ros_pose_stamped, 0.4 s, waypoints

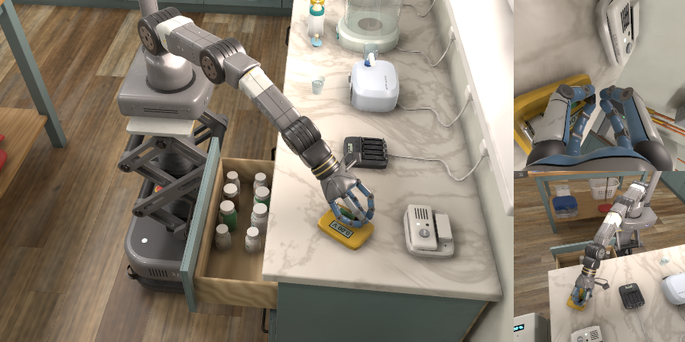R 563 -475 245, 66 -45 -60, -5 -82 57, 14, tips 0 -18 123, 10 0 120, 0 10 120, -17 0 123. Camera 409 -1169 1131, -8 67 -74, 99 11 -1
pose: {position: {x: 0.5627, y: -0.4753, z: 0.2454}, orientation: {x: 0.891, y: 0.083, z: 0.344, w: 0.285}}
gripper: {position: 0.0144}
thumb: {thumb_x: 0.0000, thumb_y: -0.0178, thumb_z: 0.1229}
index: {index_x: 0.0100, index_y: 0.0000, index_z: 0.1203}
middle: {middle_x: 0.0000, middle_y: 0.0100, middle_z: 0.1203}
ring: {ring_x: -0.0168, ring_y: 0.0000, ring_z: 0.1227}

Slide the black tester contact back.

pose: {position: {x: 0.5649, y: -0.4771, z: 0.2414}, orientation: {x: 0.895, y: 0.086, z: 0.337, w: 0.280}}
gripper: {position: 0.0263}
thumb: {thumb_x: 0.0000, thumb_y: -0.0236, thumb_z: 0.1228}
index: {index_x: 0.0181, index_y: 0.0000, index_z: 0.1216}
middle: {middle_x: 0.0000, middle_y: 0.0175, middle_z: 0.1210}
ring: {ring_x: -0.0226, ring_y: 0.0000, ring_z: 0.1227}
